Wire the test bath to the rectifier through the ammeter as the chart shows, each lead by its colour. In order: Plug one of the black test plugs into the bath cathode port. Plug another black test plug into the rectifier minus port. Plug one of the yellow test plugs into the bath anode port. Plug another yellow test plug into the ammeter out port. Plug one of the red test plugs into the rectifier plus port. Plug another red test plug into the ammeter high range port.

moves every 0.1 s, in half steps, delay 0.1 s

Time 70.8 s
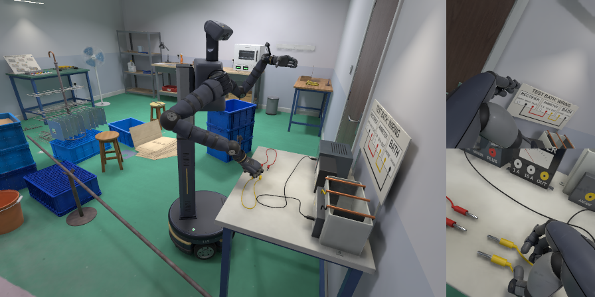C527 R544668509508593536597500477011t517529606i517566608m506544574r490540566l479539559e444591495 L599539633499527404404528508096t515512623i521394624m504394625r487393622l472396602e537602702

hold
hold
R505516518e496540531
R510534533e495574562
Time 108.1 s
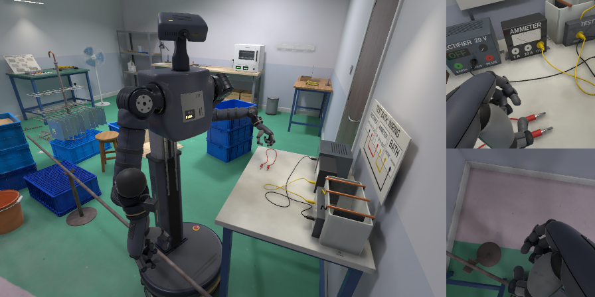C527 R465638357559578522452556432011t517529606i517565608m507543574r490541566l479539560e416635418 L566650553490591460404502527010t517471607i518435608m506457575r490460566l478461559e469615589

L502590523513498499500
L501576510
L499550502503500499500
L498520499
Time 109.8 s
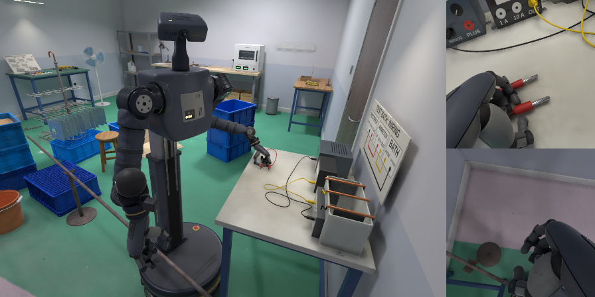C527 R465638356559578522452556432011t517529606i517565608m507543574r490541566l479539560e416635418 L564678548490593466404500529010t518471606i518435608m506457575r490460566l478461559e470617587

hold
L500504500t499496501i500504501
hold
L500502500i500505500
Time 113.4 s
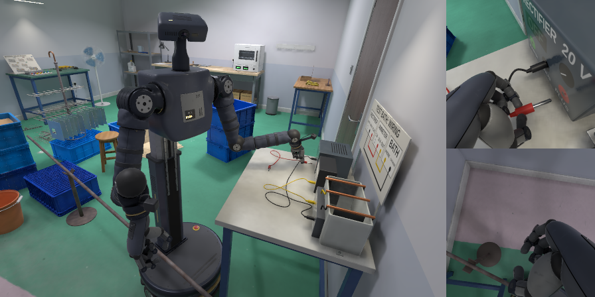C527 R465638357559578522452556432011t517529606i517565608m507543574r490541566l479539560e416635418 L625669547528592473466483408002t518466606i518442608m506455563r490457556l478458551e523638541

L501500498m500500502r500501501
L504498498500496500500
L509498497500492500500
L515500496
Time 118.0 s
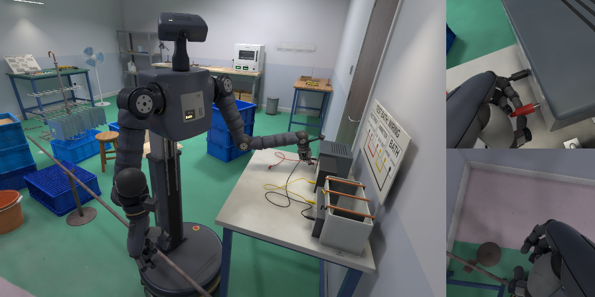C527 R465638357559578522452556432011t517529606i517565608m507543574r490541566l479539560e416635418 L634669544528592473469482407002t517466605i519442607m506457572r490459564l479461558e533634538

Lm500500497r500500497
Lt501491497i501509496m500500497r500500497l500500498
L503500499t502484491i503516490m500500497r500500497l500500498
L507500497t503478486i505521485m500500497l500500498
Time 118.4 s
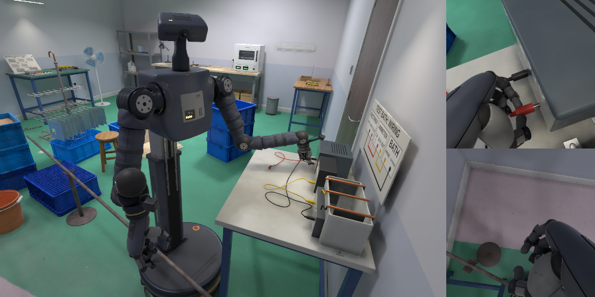C527 R465638357559578522452556432011t517529606i517565608m507543574r490541566l479539560e416635418 L634669544529592473469483407001t517466606i518443607m507457568r490459561l479460555e533634538

L512500496m500500497r500499497l500499498
L519500493t504477486i505521485m500500497l500499498
L523498491
L528498490m500499498r499499498l500499498
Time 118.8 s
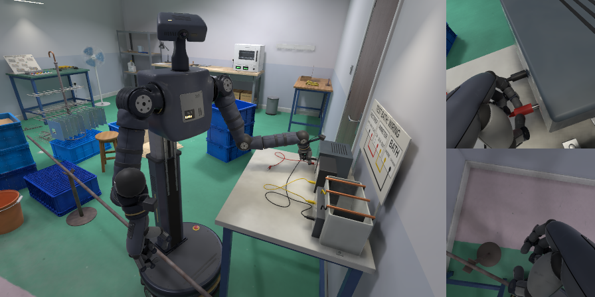C527 R465638357559577522452556432011t517529606i517565608m507543574r490541566l479539560e416635418 L635669544528592474470482406000t515465605i519443607m507457565r490459557l479459552e534634537

L534500489
L535500487
L533500486
R508502498
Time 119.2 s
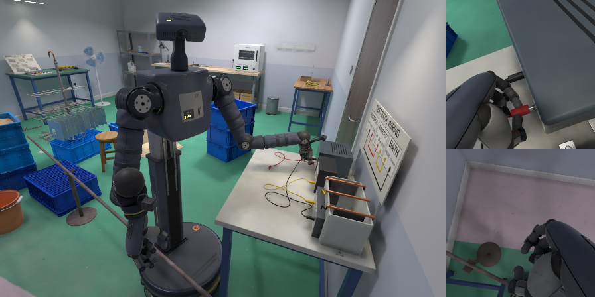C527 R464638357560577522453556432011t517529606i517565608m507543574r490541566l479539560e416635418 L636669543528592474470483406000t511464604i518443607m507456563r490458556l478458551e536633537

hold
L519502493
R504500501 L515500496
L515500496
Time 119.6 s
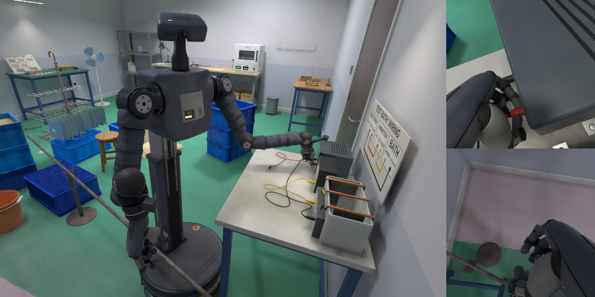C527 R465638356559577522452556432011t517529606i517565608m507543574r490541566l479539560e416635418 L638669542529592474470483406000t512464604i518443608m507456563r490458556l478458551e537632536

R506500499 L512500496
L506500499
L500500500
L494500501
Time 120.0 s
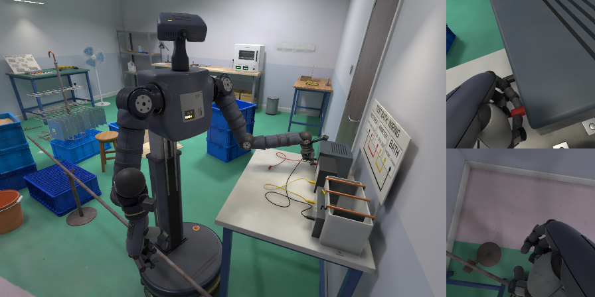C527 R465638356559577522452556432011t517529606i517565608m507543574r490541566l479539560e416635418 L638669543529592474469483406000t512464605i518443608m507456563r490458556l478458551e536633536

L493502503
R502500501 L495502504
hold
hold
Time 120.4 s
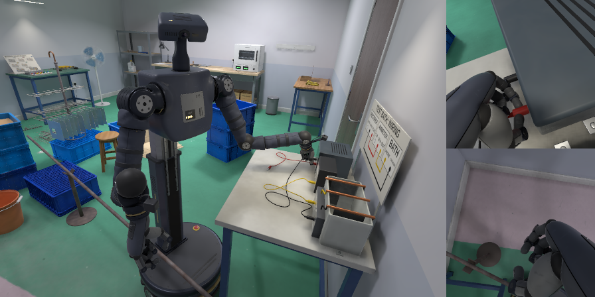C527 R466638356559578522452556432011t517529606i517565608m507543574r490541566l479539560e416635418 L638669543529592473469483407000t514465605i518443608m507456563r490458556l478458551e536633537

hold
Lt504487493i503513492
L499500502t500499499i500502499
Lt500501500i500499500
L496498502t500503500i500498500
L484480509t501504501i500497499
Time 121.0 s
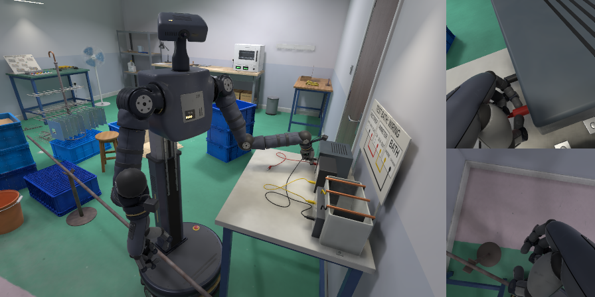C527 R466638356559578522452556432011t517529606i517565608m507543574r490541566l479539560e416635418 L638668543529592473469483407002t514466606i518441608m507456563r490458556l478458551e536633537

L472460517500502500500t500506499i499493499m500500502r500501502l500501501
L459454518501510498500t502504500m500501506r500501504l500501504e467512531
L452460518501522498500t502502500i499496500m500502507r500501507l500501503
R497500501 L455476513501530498500t503500501m500501507r500501506l501501505
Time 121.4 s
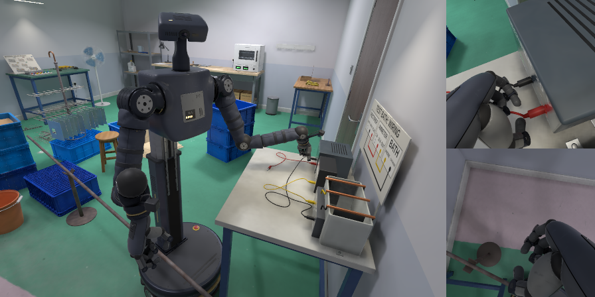C527 R466638357559578522452556432011t517529606i517565608m507543574r490541566l479539560e416635418 L631661546528592473464484408011t515472605i517435607m507456567r490459559l478459553e529636543

L461494508501534498500m500500505l500500503
L463502505502536497500r500500502l500500503
L463500505502538497500m500499502r500500502l500500502
L463500505504538498500r500500502
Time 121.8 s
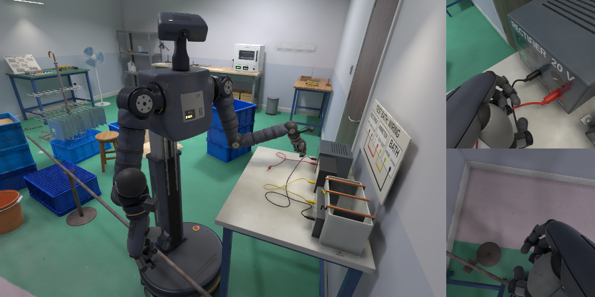C527 R466638357559578522452556432011t517529606i517565608m507543574r490541566l479539560e416635418 L622659548522592468441486421011t517471606i517434608m507457573r490460564l478460557e518638552

L465500506504536498500r500500502
L463502505501536498500l501500501
L465500503501536498500
L466500504502536497500l501501501
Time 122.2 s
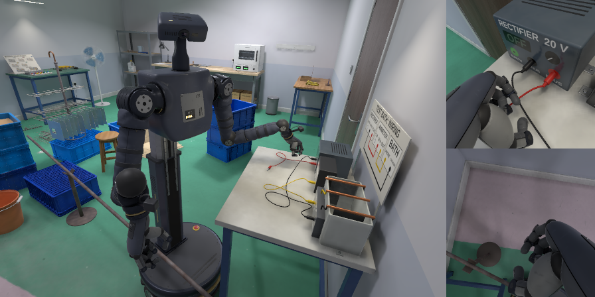C527 R465638357559578522452556432011t517529606i517565608m507543574r490541566l479539560e416635418 L613659548513593465421489440011t517471606i517434608m507456574r490460566l478460559e509637561

L463500505502538497500
L463500505499538497500
L463500505499536497500
L463502505499536497500
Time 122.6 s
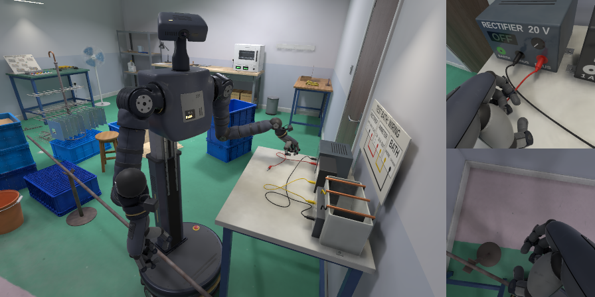C527 R465638357559578522452556432011t517529606i517565608m507543574r490541566l479539560e416635418 L605659549505593463407492465011t517471606i517434608m507456574r490460566l479461559e501633571

L465502506501536496500
L466500504501536496500
L465500503499536497500
L463500505499536497500
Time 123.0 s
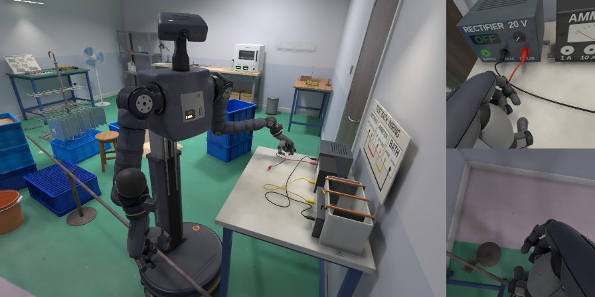C527 R465638357559578522452556432011t517529606i517565608m507543574r490541566l479539560e416635418 L597659550498593463400495492011t517471606i517434608m507456574r490460566l479461559e495628580

L463502505499538497500
L462508503499538497500
L462514503499536497500
L459522504498536496500
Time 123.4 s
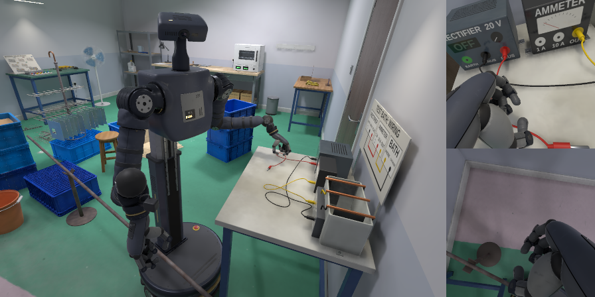C527 R465638357559578522452556432011t517529606i517565608m507543574r490541566l479539560e416635418 L588660551490593465402497520011t517471606i517434608m507456574r490460566l479461559e491623588

L456528505498534496500
L459530504499530497500
L469526503499522497500
L483516501498512499500
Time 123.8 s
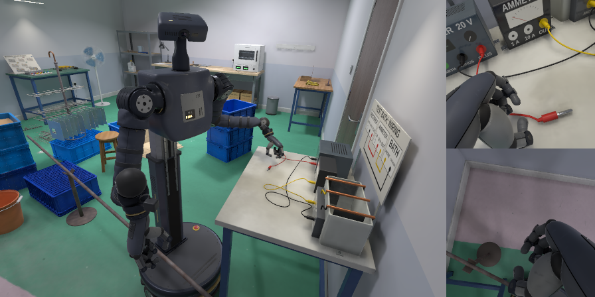C527 R465638357559578522452556432011t517529606i517565608m507543574r490541566l479539560e416635418 L579666552485593468410500543011t517471606i517434608m507456574r490460566l479461559e487620590

hold
L500500500
hold
L499502497
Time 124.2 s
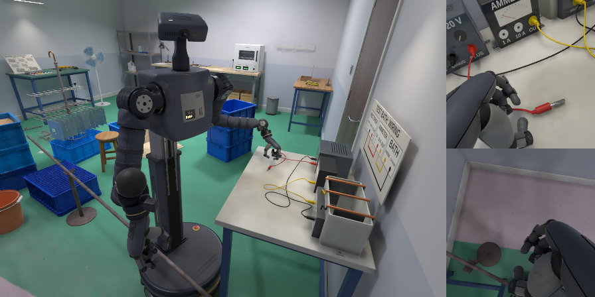C527 R465638357559578522452556432011t517529606i517565608m507543574r490541566l479539560e416635418 L578667552484593468411501546011t517471606i517434608m507456574r490460566l479461559e487620590

L494516479502502501500
L490532465
L492536466
L492536473
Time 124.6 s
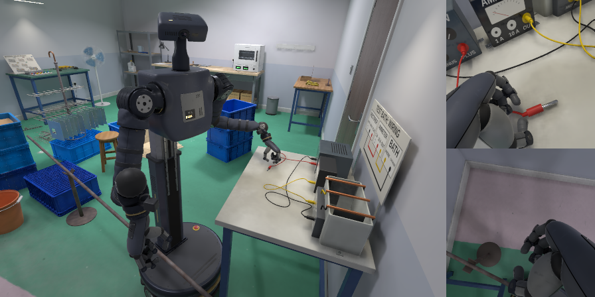C527 R465638357559578522452556432011t517529606i517565608m507543574r490541566l479539560e416635418 L576673546483593468412500547011t517471606i517434608m507456574r490460566l479461559e486622587

L496534485500502500500
L499530494
L500516500
hold
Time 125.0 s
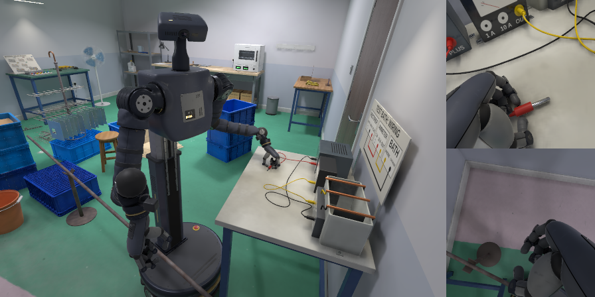C527 R465638357559578522452556432011t517529606i517565608m507543574r490541566l479539560e416635418 L576678544483593468412500548011t518471606i517435607m507456574r490460566l479461559e487624585

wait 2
Lt500496501i501504501
L498502499
Li501505500
L497502501t500497500i500505500
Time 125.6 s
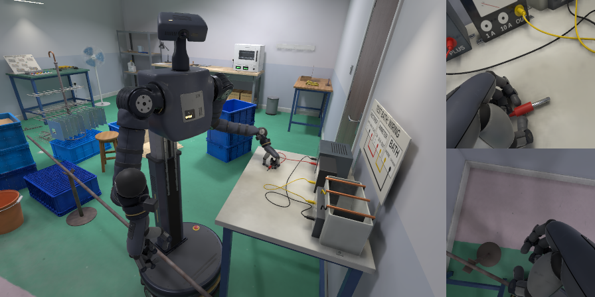C527 R465638357559578522452556432011t517529606i517565608m507543574r490541566l479539560e416635418 L576678544483593469412500548006t518468606i518438608m507456574r490460566l479461559e487624585

L499500502i500505500
L500496500t499500500i499500500
L501476498502496501500t500500498i500502498r500500499
L505456496502492501500t500497497i501504497m500500497r500500497l500500498
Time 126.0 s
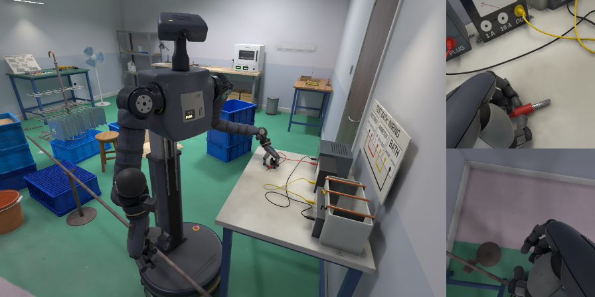C527 R465638357559578522452556432011t517529606i517565608m507543574r490541566l479539560e416635418 L575677544482593469412499547004t517467607i518440608m507456574r490460566l479461559e486623586

L512446489502482504500t501498498i501504498
L519448482502472508500m500500497r500500497l501500497
L523456477501468510500t500498500i500504499m500500497r500500497
R501500498 L524464475502466511500t500497499m500500497l501499498
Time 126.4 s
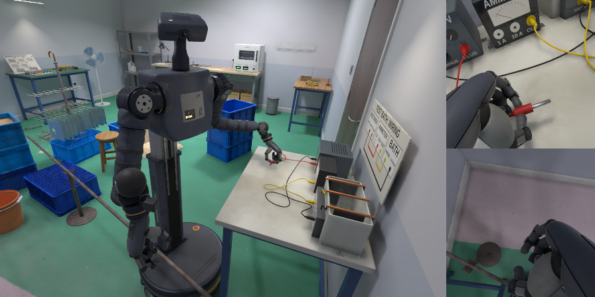C527 R465638357559578522452556432011t517529606i517565608m507543574r490541566l479539560e416635418 L579666541484593467406495533003t518466605i519441607m507456571r490460563l479461557e488625585

L525474476501466510500t500496499i501505498m500500497r500500497l500500498
L525482476498466511500t500495498i501506497m500500497l500500498
L524488475498464511500t500496498i501505497m500500497r500500497l500500498
L525492476498464511500t500498499i500503498m500500497l500499498
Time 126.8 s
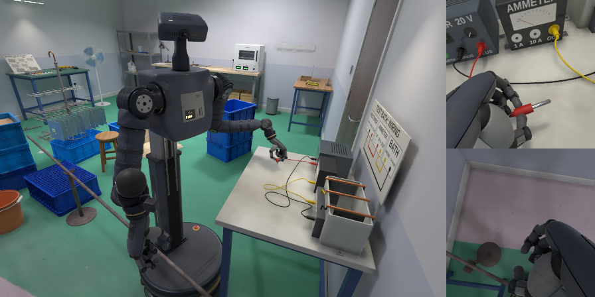C527 R465638356559578522452556432011t517529606i517565608m507543574r490541566l479539560e416635418 L584661535485592463401487507002t518466606i518442608m507456567r490460560l479461554e493630578

L524498475498466511500m500499498r500499498
L524500475498466511500l500499499
L524500478498466511500r500498500
L524502478496466509500
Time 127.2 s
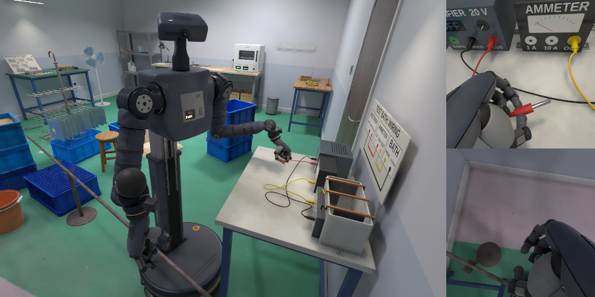C527 R465638356559578522452556432011t517529606i517565608m507543574r490541566l479539560e416635418 L590660530489590457404479481003t518466606i518442608m507455564r490459558l478459552e498635568

L523502477496466509500
L524502475496464509500
L524502475495464511500
L524502475497466512500e533508462
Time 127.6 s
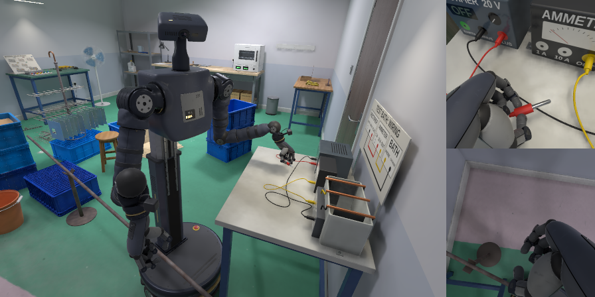C527 R465638356559578522452556432011t517529606i517565608m507543574r490541566l479539560e416635418 L595661524494587452415471457003t518466606i518442608m507455564r490458558l478459552e504639557

L523502477498466511500e536502478
L523502477496466509500e534504470
L523504477496466509500e533504464
L524506475496466509500e534498477
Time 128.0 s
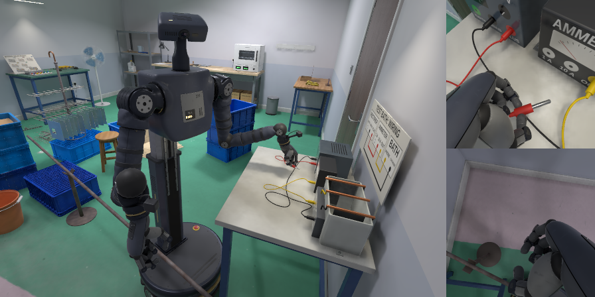C527 R465638357559578522452556432011t517529606i517565608m507543574r490541566l479539560e416635418 L601661519500586448432462437003t518466606i518442608m507455564r490458558l478459552e512640550

L524512475494466508500e531498475
L523518477493466507500e523500462
L524522475493466507500e520498466
L521524476491466506500e522496478
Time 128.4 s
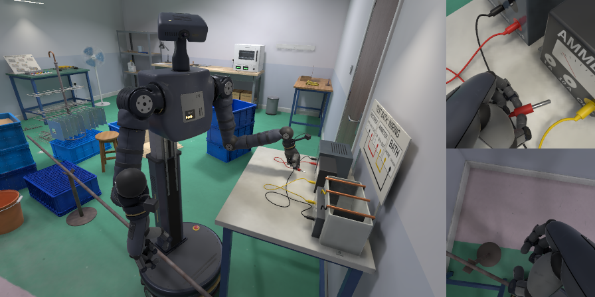C527 R466638356559578522452556432011t517529606i517565608m507543574r490541566l479539560e416635418 L606665513509583445453455424003t518466606i518442608m507455564r490458558l478459552e517639543

L519522482492472504500e515498484
L513518487496480502500e513498492
L507510493497490501500e508498498
hold
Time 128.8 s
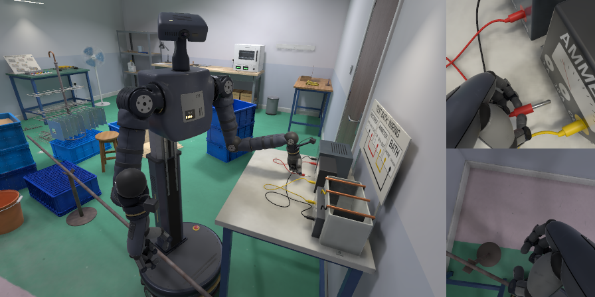C527 R466638356559578522452556432011t517529606i517565608m507543574r490541566l479539560e416635418 L610669509517581444469451419003t518466606i518442608m507455564r490458558l478459552e520639541

L499500502500500500500
hold
hold
hold
L501498498500494500500
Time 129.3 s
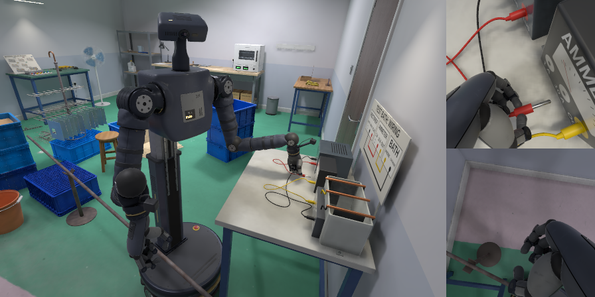C527 R465638356559578522452556432011t517529606i517565608m507543574r490541566l479539560e416635418 L610669510517581444469450419003t518466606i518442608m507455564r490458558l478459552e520639541

L503496499500490500500
L507498497499492502500
L513498494
L516498494500498500500
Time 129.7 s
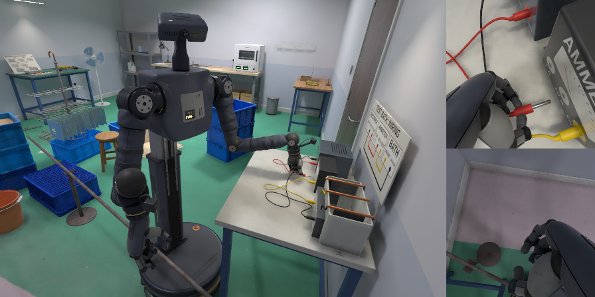C527 R465638356559578522452556432011t517529606i517565608m507543574r490541566l479539560e416635418 L611669509519581445474450418003t518466606i518442608m507455564r490458558l478459552e522638539

L518500495
L518500495
L516500494
L514500493
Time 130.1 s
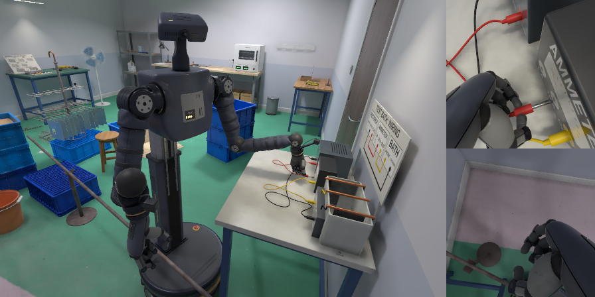C527 R465638356559578522452556432011t517529606i517565608m507543574r490541566l479539560e416635418 L615669508520581445475450417003t518466606i518442608m507455564r490458558l478459552e525637538

L514500493
L509498497
hold
hold
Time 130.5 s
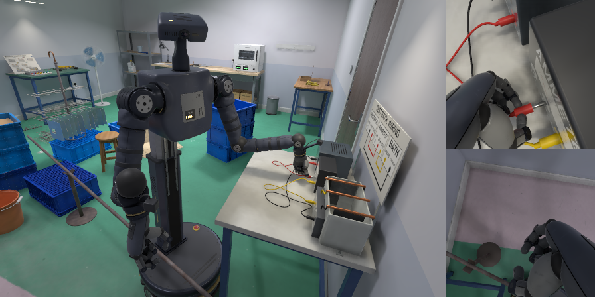C527 R466638356559578522452556432011t517529606i517565608m507543574r490541566l479539560e416635418 L618669507520581445475450417003t518466606i518442608m507455564r490458558l478459552e527637537

hold
L504500498t501496498i501506497m500501501l500500501
L508500496t501492496i502510495
L513500494t501491495i502511494m500500499r500499499l500499499
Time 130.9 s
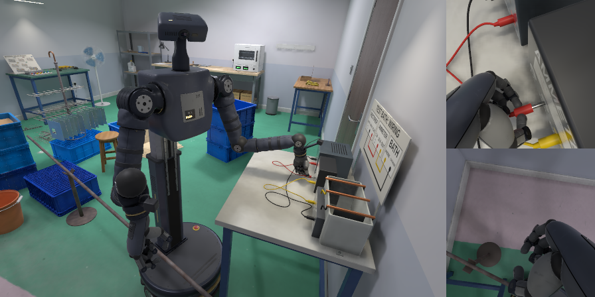C527 R465638356559578522452556432011t517529606i517565608m507543574r490541566l479539560e416635418 L618669507520581445475450417002t518466606i518442607m507456565r490458558l478459553e527637536

L519500493t501490495i502511494r499499498
L522500493t503488494i503513492
L522500493t502485493i503515491
L523498491t504483491i504517489r500500499
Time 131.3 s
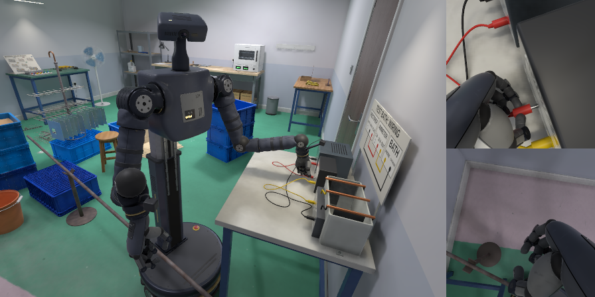C527 R465638357559577522452556432011t517529606i517565608m507543574r490541566l479539560e416635418 L621669506519581445475450417001t516465605i519443607m507455564r489457557l478458552e530635535

L528498490t504481489i504518488m500500499
L532500488t506479488i505520486
L529500488
hold
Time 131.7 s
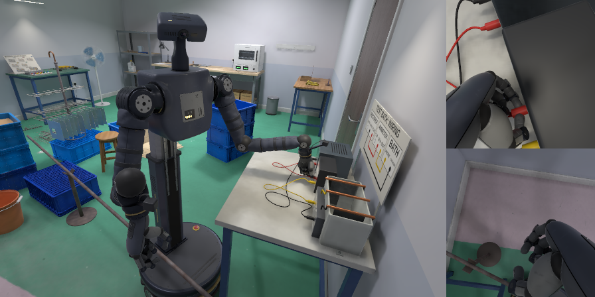C527 R465638357559577522452556432011t517529606i517565608m507543574r490541566l479539560e416635418 L624669504519581445475450417001t515465605i519443607m507455563r490457556l478458551e533634533

L521498494t506480488l500500499
hold
hold
L511498498
L503498499
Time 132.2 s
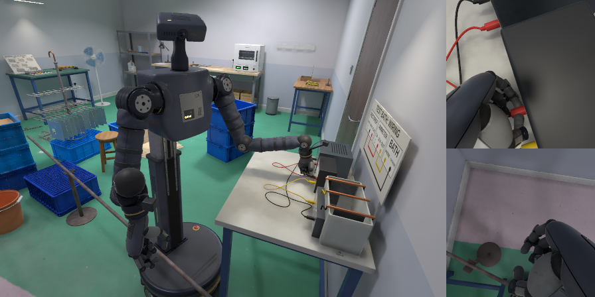C527 R465638357559577522452556432011t517529606i517565608m507543574r490541566l479539560e416635418 L624669504520581445475450417000t514464605i519442607m507455563r490457556l478458551e533634533

L496500502
L493500503
L494500501
L494500501t503483490i504517489m500499499r500499499
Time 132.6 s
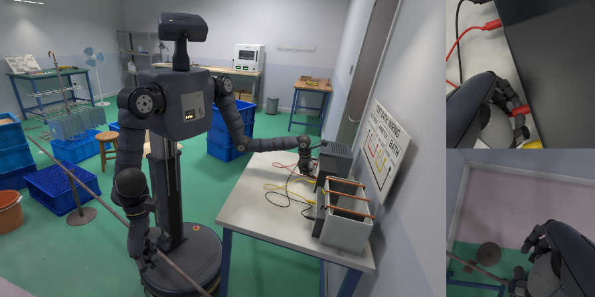C527 R466638356559578522452556432011t517529606i517565608m507543574r490541566l479539560e416635418 L623669505520581445474450417001t516465605i519443607m507455563r490457556l478458550e531635534

Lt503484490m500499500
L496500502t503482489i504518488
Lt502485492i503515491
L497500501t501495497i501506497
L500500500t500501500i500499500
Lt500502500i499498500
